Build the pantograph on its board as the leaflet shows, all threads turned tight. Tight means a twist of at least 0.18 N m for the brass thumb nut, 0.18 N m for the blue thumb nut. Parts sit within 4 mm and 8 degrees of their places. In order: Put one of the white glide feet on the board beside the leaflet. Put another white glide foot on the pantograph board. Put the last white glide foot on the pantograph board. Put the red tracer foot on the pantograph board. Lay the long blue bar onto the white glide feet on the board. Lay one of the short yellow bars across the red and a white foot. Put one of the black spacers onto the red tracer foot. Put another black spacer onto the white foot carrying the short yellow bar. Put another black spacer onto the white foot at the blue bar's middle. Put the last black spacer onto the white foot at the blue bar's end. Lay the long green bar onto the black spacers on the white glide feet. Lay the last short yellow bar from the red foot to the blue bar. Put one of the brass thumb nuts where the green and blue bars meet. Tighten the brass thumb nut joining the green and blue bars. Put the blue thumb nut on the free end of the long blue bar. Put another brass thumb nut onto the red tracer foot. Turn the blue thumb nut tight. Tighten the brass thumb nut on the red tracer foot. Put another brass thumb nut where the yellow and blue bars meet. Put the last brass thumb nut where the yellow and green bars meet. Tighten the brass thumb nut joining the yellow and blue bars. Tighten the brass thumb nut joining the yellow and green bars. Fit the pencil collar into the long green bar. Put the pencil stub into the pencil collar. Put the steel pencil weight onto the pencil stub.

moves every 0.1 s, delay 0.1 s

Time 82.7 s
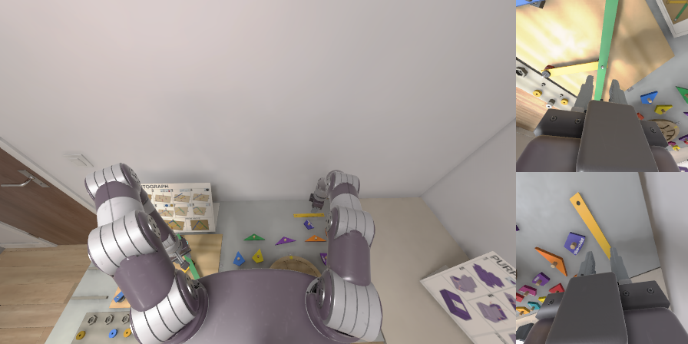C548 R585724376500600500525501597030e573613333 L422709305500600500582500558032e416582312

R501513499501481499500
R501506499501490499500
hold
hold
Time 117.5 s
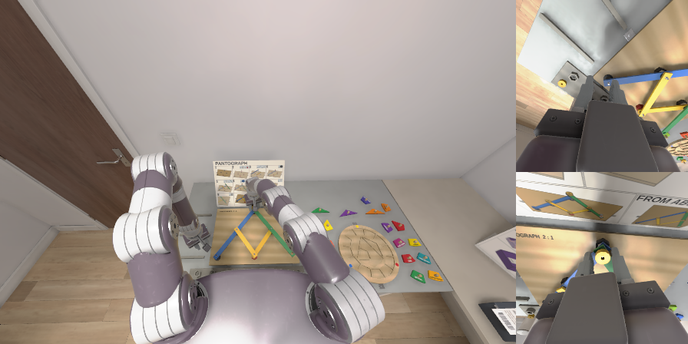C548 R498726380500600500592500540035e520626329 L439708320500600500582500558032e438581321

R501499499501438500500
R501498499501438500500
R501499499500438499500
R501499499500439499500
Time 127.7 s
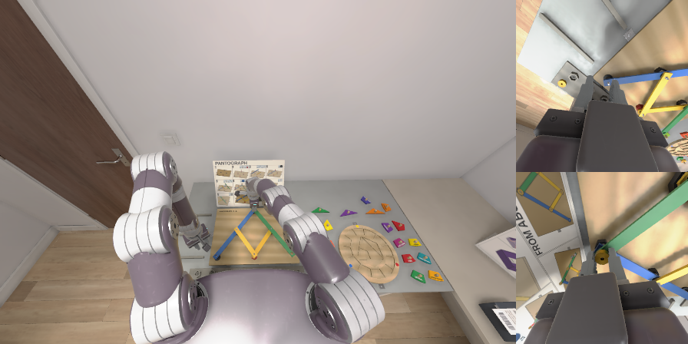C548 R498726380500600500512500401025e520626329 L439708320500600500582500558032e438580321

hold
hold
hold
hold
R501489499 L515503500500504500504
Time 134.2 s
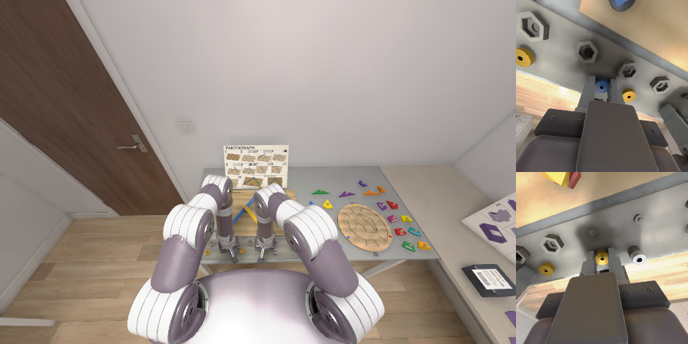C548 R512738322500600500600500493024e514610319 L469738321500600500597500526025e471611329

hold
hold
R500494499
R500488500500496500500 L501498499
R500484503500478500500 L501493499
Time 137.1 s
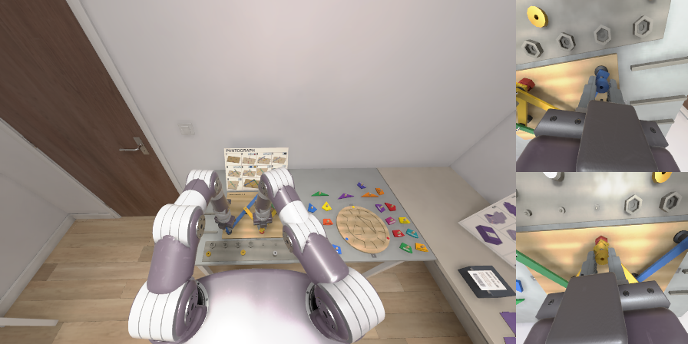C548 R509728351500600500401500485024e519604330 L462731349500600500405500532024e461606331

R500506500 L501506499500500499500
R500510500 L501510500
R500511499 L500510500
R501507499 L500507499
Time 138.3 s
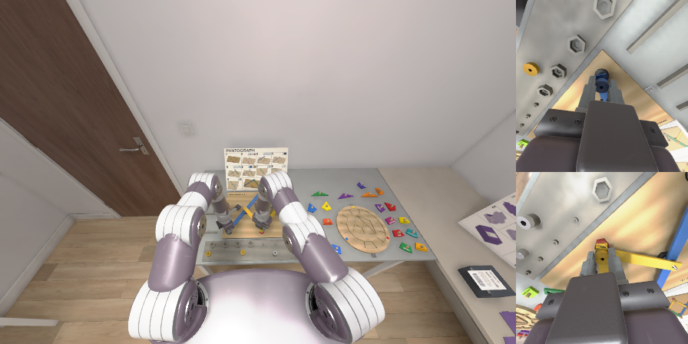C548 R509732352500600500418500558024e518608331 L462735350500600500454500589024e461610331

R499501500500562501500 L501500499500562500500
R499501500500562501500 L501500498500562500500
R500501500501562501500 L501500498500562501500
R500501501501563501500 L501500498500562501500
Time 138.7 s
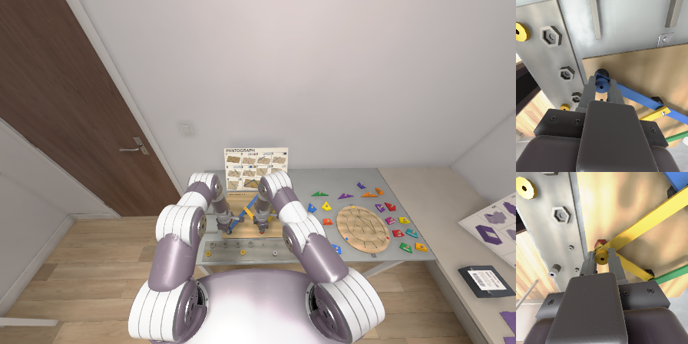C548 R509732352500600500493500600024e518608331 L462735350500600500540500592024e461610331

R500501501500563501500 L501500498500562500500
R500501501500563501500 L501500497500562500500
R500501500500563501500 L500500497500562501500
R501501500500563501500 L500500497500562501500
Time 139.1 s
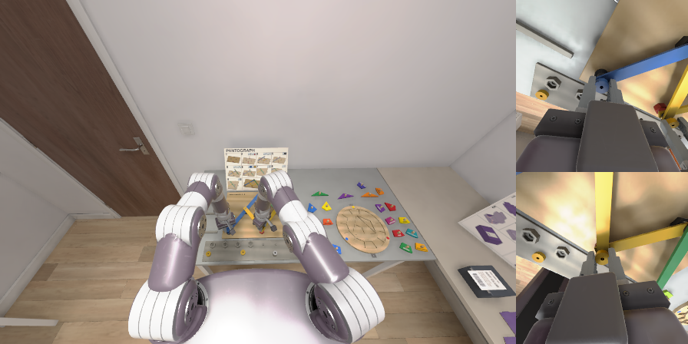C548 R509732352500600500573500568024e518608331 L462735350501600501596499527024e461610331

R501501500500562501500 L500500497500562501500
R501501500500562500500 L500500497500562502500
R500501500501562500500 L499500497500562502500
R500501499501563501500 L499500497500562501500
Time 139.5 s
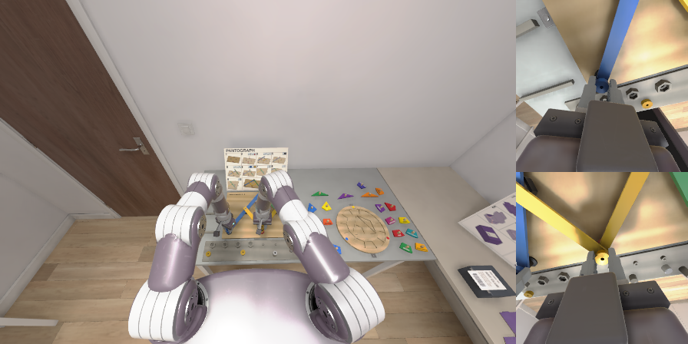C548 R509732352500600499599500487024e519608331 L462735350501600501582500442024e461610331

R500501499501563501500 L499500498500561501500
R500501499500563501500 L499500498500562502500
R500501499500562501500 L499500498500562501500
R500501499501563501500 L499500498500562501500
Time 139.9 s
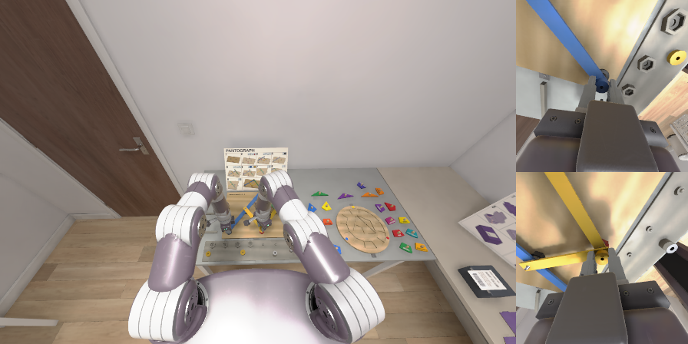C548 R510732352500600500552500415024e518608331 L462735350500600500507500400024e461610331

R500501499501563500500 L499500499501562501500
R499501499500562501500 L499500499501562501500
R499501499500562501500 L499500499500561501500
R500501499500559501500 L499500499500557501500
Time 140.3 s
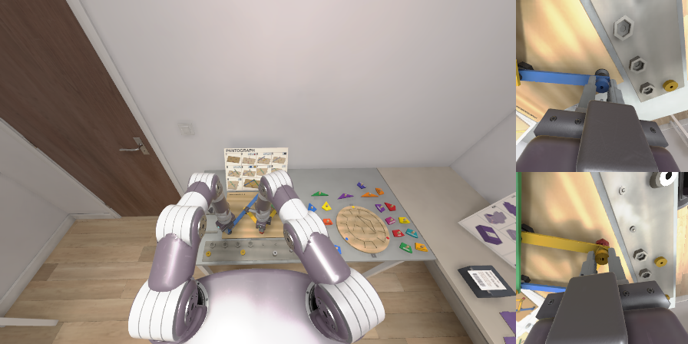C548 R510732352500600500467500406024e518608331 L462735350500600500427501432024e461610332

R500501499501538500500 L499500499501537501500
R500501500501515500500 L499500499501515501500
hold
R500501500500501500500
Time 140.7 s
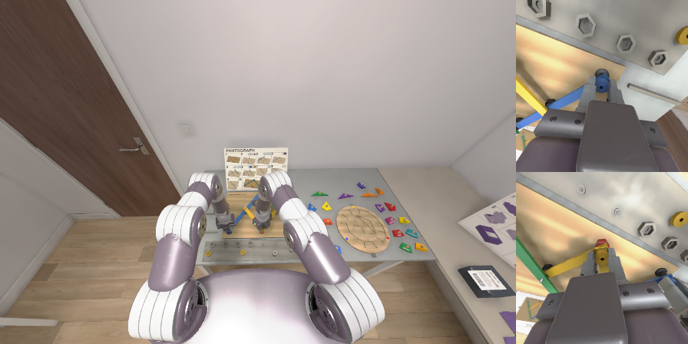C548 R510732352500600500422500437024e518608331 L462735350500600501402500480024e461610332

L500500499500500500500
hold
hold
R500501500501476500511 L500500499499475500511
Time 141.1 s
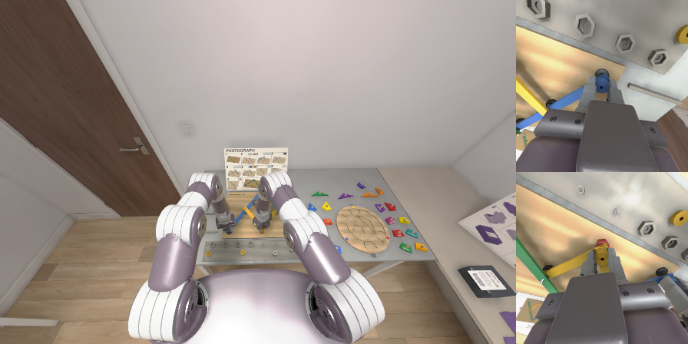C548 R510732352500600500422500438024e518608331 L462735350500600501402501481024e461610332

R500501500501451500500 L500500499499450500500
R500501500500438500500 L500500500500439500500
R501499500500438500500 L500499499500438500500
R501499500500438500500 L500499499500438500500
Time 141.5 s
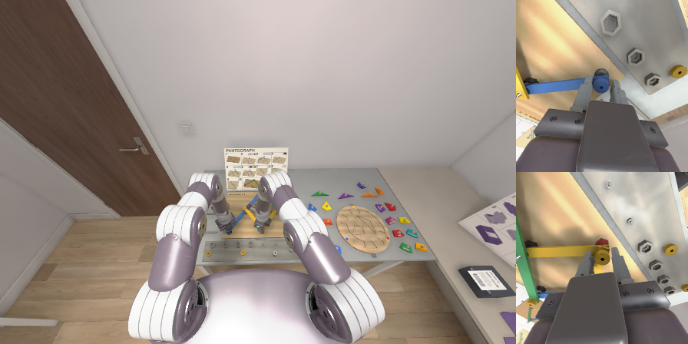C548 R510733351500600500466500406035e519608331 L462735349500600500427500432035e461610331

R500499500500439500500 L500499499500438500500
R500499499500439500500 L501499499500439500500
R500499499500438500500 L501499499500439500500
R500499499501438500500 L500499500500438499500
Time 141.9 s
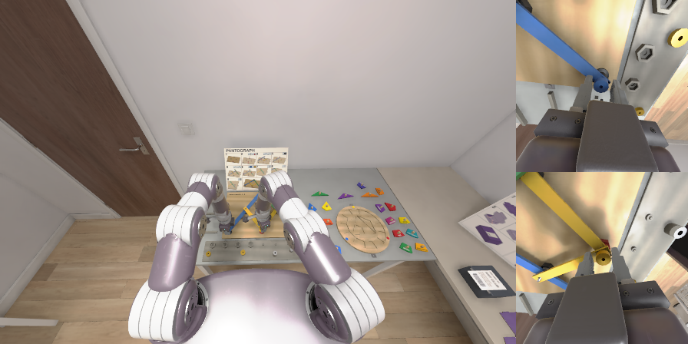C548 R509732352500600500551500414035e519609331 L462735349500600500507500400035e461610331

R500499499501438500500 L500499500500438499500
R500499499500438499500 L500499499500438500500
R500499499500438499500 L501499498500438500500
R500499499500439500500 L501499499500439500500
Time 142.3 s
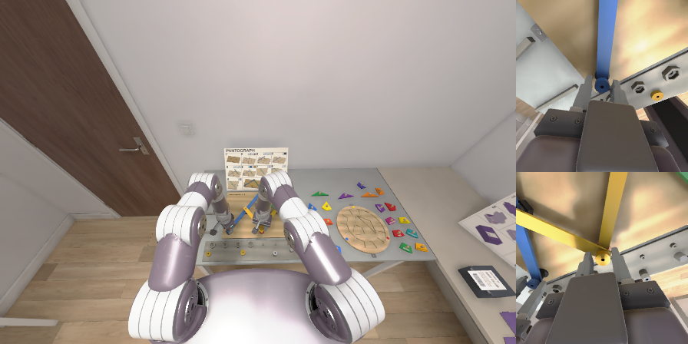C548 R509732352500600500599500486035e519608331 L462735350500600500582500442035e461610331

R500500499500439500500 L501499499500438500500
R500500499500438500500 L500499499500438500500
R501499499501438500500 L500499499500438499500
R501499499501438500500 L500499499500438499500
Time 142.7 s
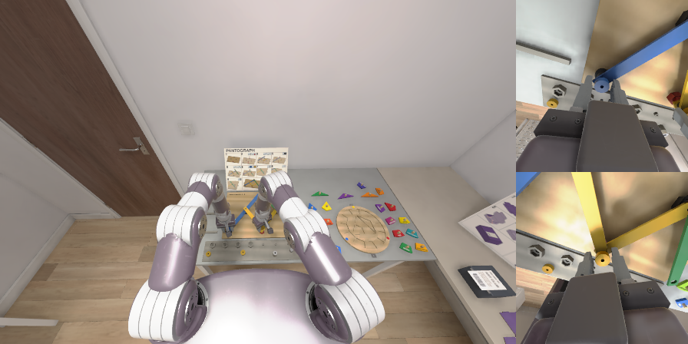C548 R509733352500600500574500568035e519609331 L462735350500600500596500526035e461610331

R500499498501438499500 L501499499500438500500
R500499498500438499500 L501500499500438500500
R501499499500438499500 L500500499500439500500
R501499500500439500500 L500499499500439500500
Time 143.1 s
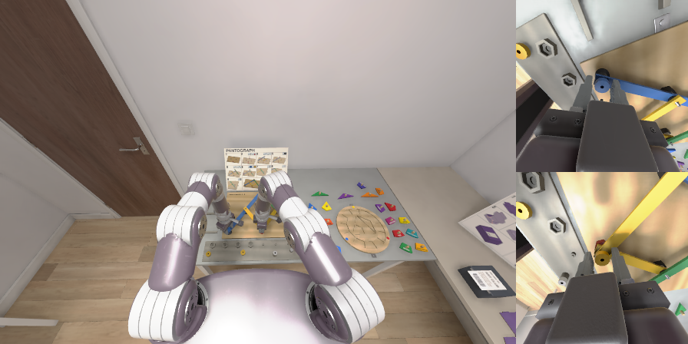C548 R509733351500600500494500600035e518609331 L462735350500600500540500592035e461610332

R500499499501439500500 L500499499501438500500
R501499499501438500500 L501499499501438500500
R501500499500438500500 L501499499500438499500
R501499500500438500500 L501499499500438499500
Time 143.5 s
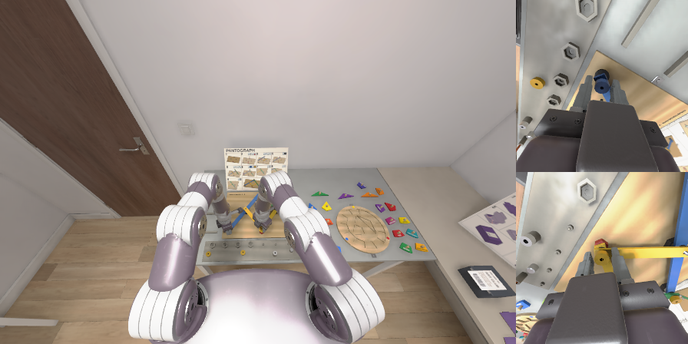C548 R509732351500600500419500559035e519608331 L462735349500600500455500589035e461610331

R500499499501443500500 L500499499500443500500
R500499499501463500500 L500499499500463500500
R500499499500485500500
R501499499
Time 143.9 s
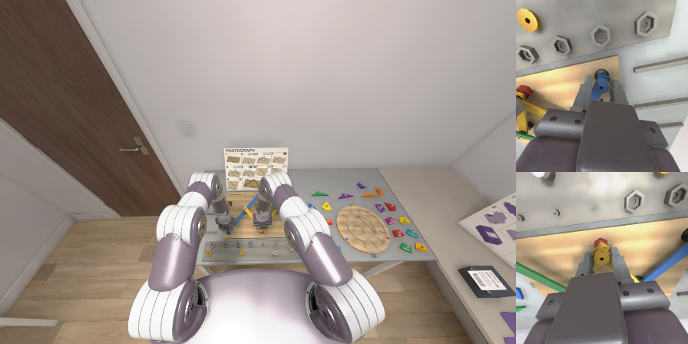C548 R509733352500600500401500487035e519609331 L462735349500600500406500534035e461610332

hold
R501500499500505500485 L500499499500504500485
R500499499500525500500 L500499499500524500500
R500499499500547500500 L500499500500547501500
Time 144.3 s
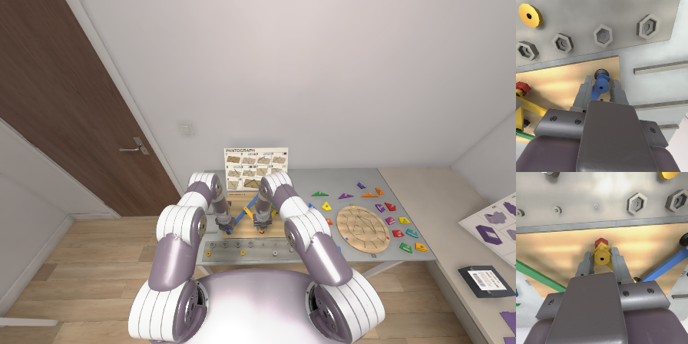C548 R509733352500600500401500487033e519609331 L462735349500600500406500534026e461610332

R500499499500559500500 L500499499501559501500
R500499499500562500500 L501499499501562500492
R499499499500562500493 L501499499500562500500
R499499499500562501504 L501499499500562501500
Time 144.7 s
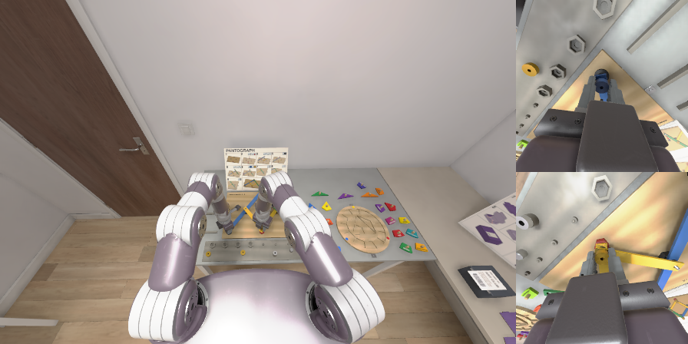C548 R510733352500600500419500558024e519609330 L462735350500600500455500589025e461610331

R499499499500562501500 L501499499500562501500
R499499500500562501500 L501499498500562500500
R499499500500562501500 L500499498500562500504
R499499500501562501500 L500499498500561501500
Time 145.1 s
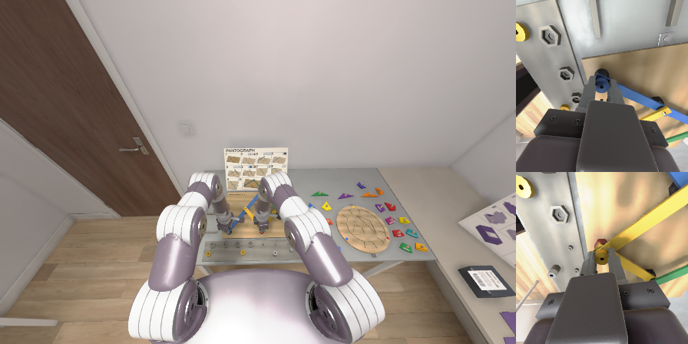C548 R509733351501600500494500600024e518609330 L462735350500600500541500591024e461610331

R499499500501562501500 L500499498500561501500
R499499500500561501500 L500499498500562501500
R499499500500562501500 L500499498500562501500
R499499500501562501500 L500499498500562501500
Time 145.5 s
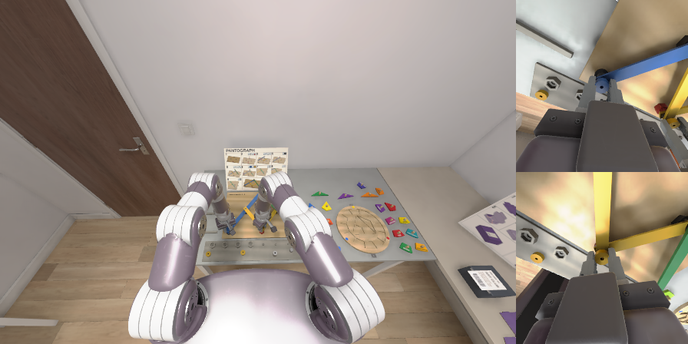C548 R510733351501600500574500568024e519609330 L462735350500600500596500527024e461610331

R499499500501562501500 L500499498500562501500
R499499501501562501500 L500499498500562501500
R499499501500562501500 L500499498500562501500
R499499501501561501500 L500499498500562501500
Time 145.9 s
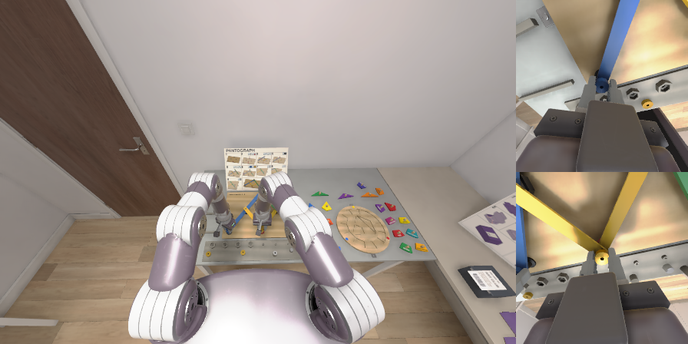C548 R510733351501600500599499486024e519609330 L462735350501600500581499442024e461610332

R500499500501561501500 L500499498500562501500
R500499500501562501500 L500499498501562501500
R500499501501562501500 L500499498501562501500
R500499501501562501500 L500499498501562501500
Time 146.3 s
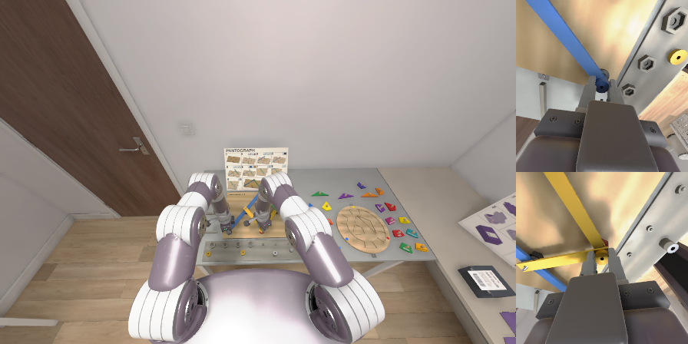C548 R510733351500600499552499415024e519609330 L462735350501600500507500400024e461610331

R500499501501562500500 L500499498501562501500
R500499500501562500500 L500499498501562501500
R500499500501562500500 L500499499500562501500
R500499500501558500500 L500499499500558501500
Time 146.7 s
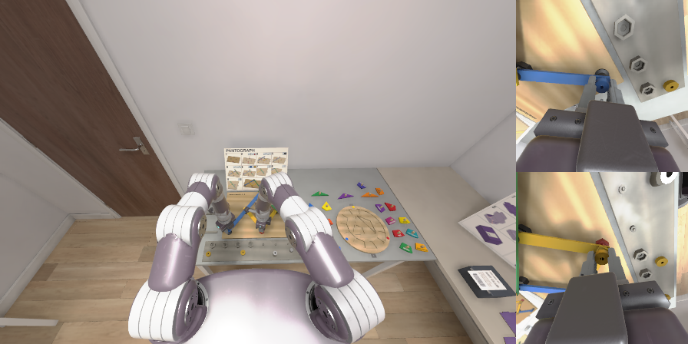C548 R509733351500600499466499406024e519609330 L462735350500600500427500432024e461610331

R500499500501537500500 L500499499500537500500
R500499500501515500500 L500499499500515500500
hold
hold
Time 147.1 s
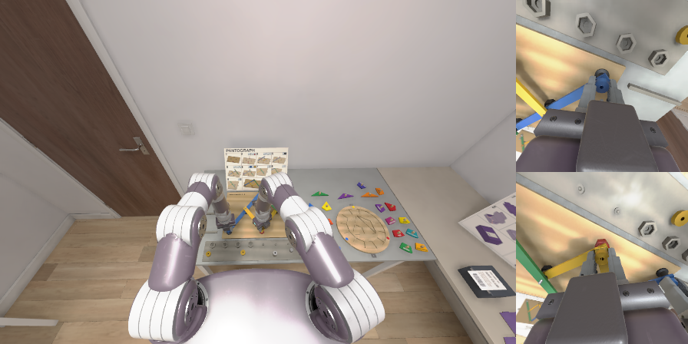C548 R509733351500600500422500438024e519609330 L462735350500600500402500480024e461610331

hold
hold
R500499500501475500511 L500499499500475500511
R500499500501450500500 L500499499500451500500
R500499500501439500500 L500499499500439500500
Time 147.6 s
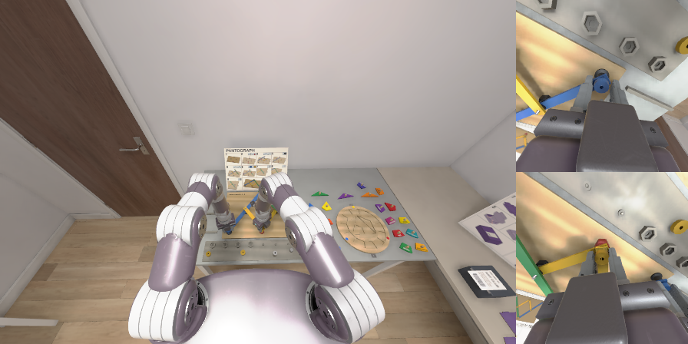C548 R509733352500600500438500422035e519609330 L462736350500600500409500459035e461610331

R500499499500439500500 L500499499500438500500
R501499499500438500500 L500499499500438500500
R501499498500438500500 L501499499500438500500
R501499498500438500500 L501499499500438500500
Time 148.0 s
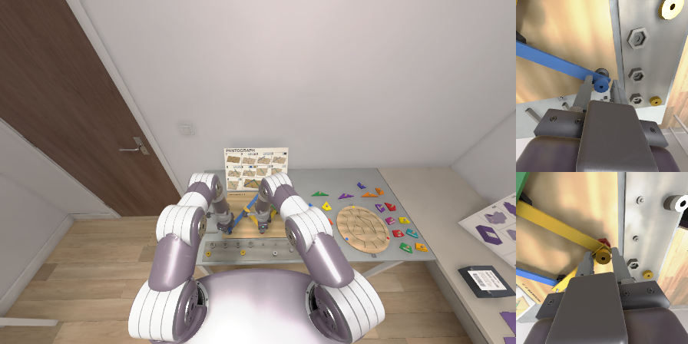C548 R509733352500600500521500402035e519609330 L462736350500600500474500403035e461610331

R500500499500438500500 L501499499500438500500
R500500499500438500500 L500499499500439499500
R501499499500438499500 L500499499500439499500
R501499499501438499500 L500499499500438500500
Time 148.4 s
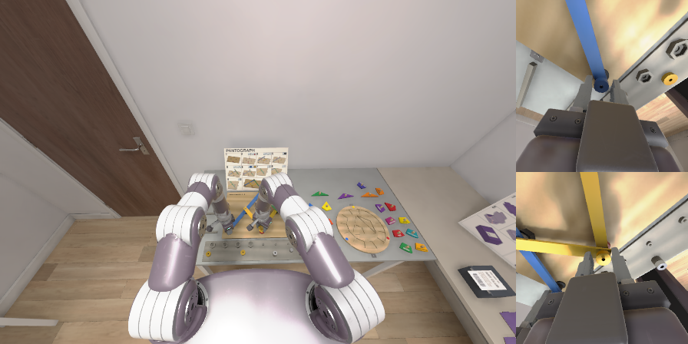C548 R509733352500600500589500454035e519609330 L462736349500600500558500419035e461610331

R500499499501439500500 L500499499500438500500
R500499499500439500500 L501499499500438500500
R501499499500439500500 L501499499500438500500
R501499499500438499500 L501499499500438500500
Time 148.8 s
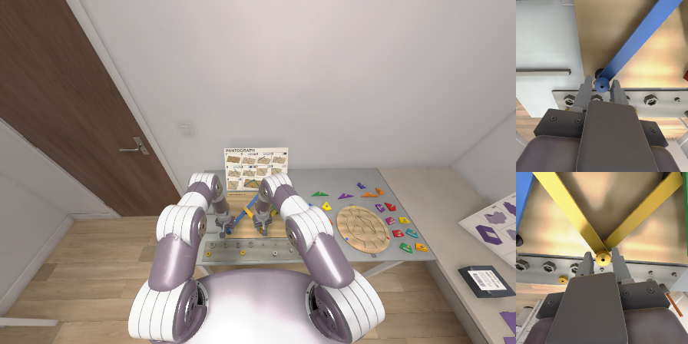C548 R509733352500600500596500529035e519609329 L462735350500600500599500483035e461610331

R501499499500438499500 L500499499500439499500
R500499499500438500500 L500499499500439499500
R500499499501438500500 L500499499500438500500
R500499500501439500500 L501499499500438500500
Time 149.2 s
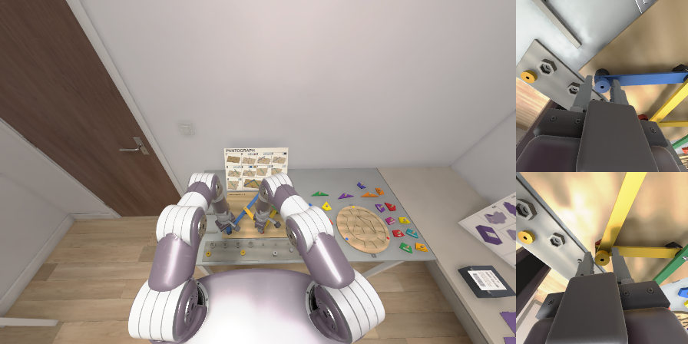C548 R509733352500600500527500596035e519609329 L462735350500600500568500573035e461610331

R500499499500438500500 L501499499500438500500
R501499499500438499500 L500499499500438500500
R501499499501438500500 L500499499501439500500
R500499499501439500500 L500499499501439500500
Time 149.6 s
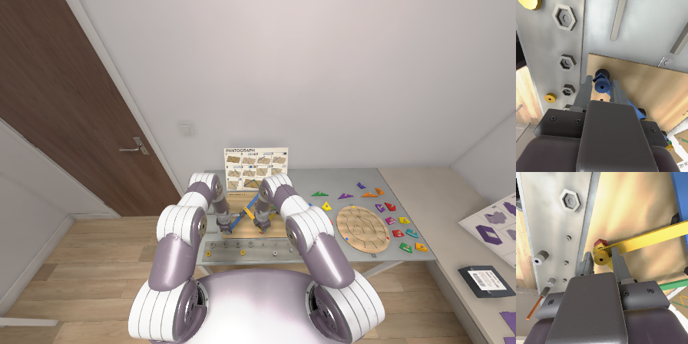C548 R509733352500600500442500582035e519609329 L462735350500600499486501599035e461610331

R500500499500438500500 L501499499500438499500
R501499499500438499500 L501499500500438499500
R501499499501442500500 L500500499500442500500
R500499499501463500500 L500500499500463500500
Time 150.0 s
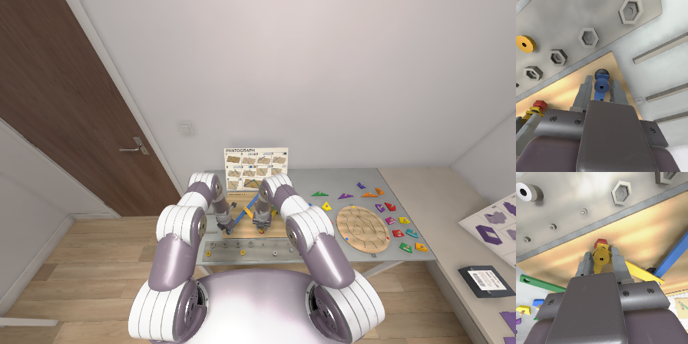C548 R509733352500600500400500507035e519610329 L462735350500600500415500552035e461610331

hold
R500499499500498500500
hold
hold
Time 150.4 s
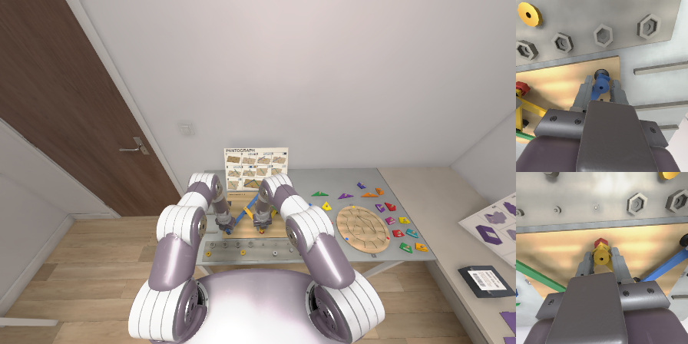C548 R509733352500600500401500485035e519609329 L462736350500600500405500532035e461610332

R501500499500525500485 L501499499500524500485
R501500499500549500500 L500499499500549501500
R501499499500561501500 L500499499501561501500
R500499499500562501500 L500499499500562500500
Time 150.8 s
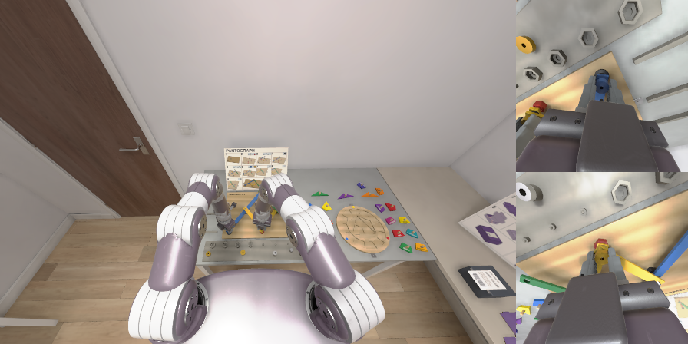C548 R509733352500600500404500528024e519610329 L462736350500600500428500570024e461611331

R500499499500562500500 L501499499500562500500
R499499499499562500493 L501499499500562500494
R499499499500562501504 L501499499500562501500
R499499499500562501500 L501499498500562501500
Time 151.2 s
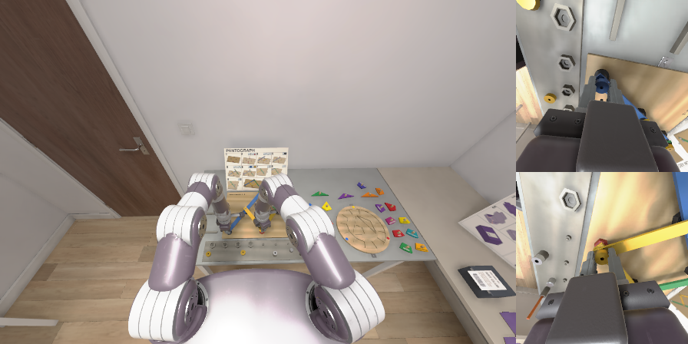C548 R510733351501600500462500593024e519610329 L462736350500600500509500600024e461610331

R499499500500561501500 L501499498500561500500
R499499500500562501500 L501499498500562500500
R499499500500562501500 L500499498500562500500
R499499500501562501500 L500499498500562500500
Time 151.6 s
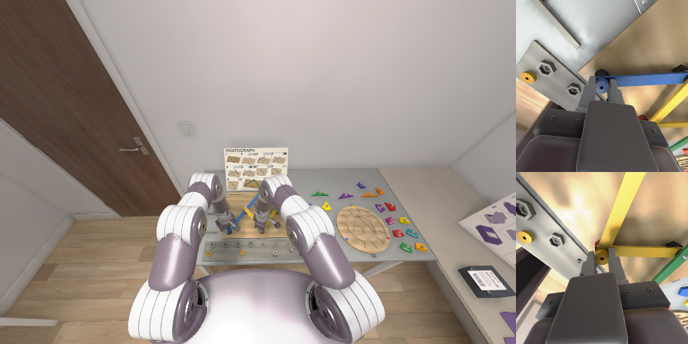C548 R510733351501600500548500588024e519610329 L462736350500600500583500556024e461611331

R500499500501562501500 L500499498500561500500
R499499500500562501500 L500499498500562501500
R499499500500561501500 L500499498500562501500
R499499500500561501500 L500499498500562501500
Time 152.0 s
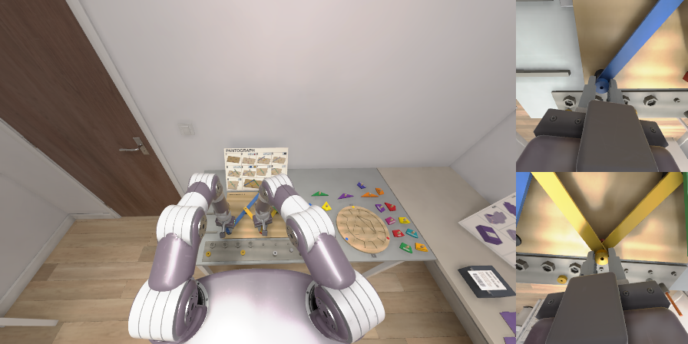C548 R509733351500600500596500529024e519610329 L462736350500600500599500483024e461611331

R499499500501562501500 L500499498500562501500
R499499500501562501500 L500499498500562501500
R499499500501562501500 L499499498500562501500
R499499501500562501500 L499499498501562501500
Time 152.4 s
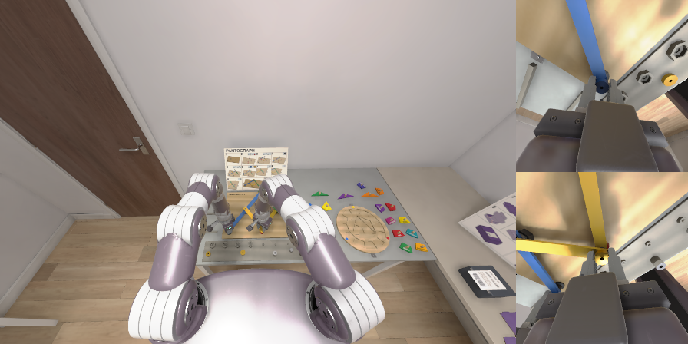C548 R509733351500600500577500436024e519610328 L462736350500600500539500408024e461611332

R499499501500562501500 L499499498501562501500
R500499501501561501500 L499499498500561501500
R500499500501561500500 L499499499500562501500
R500499500501562500500 L499499499500562501500
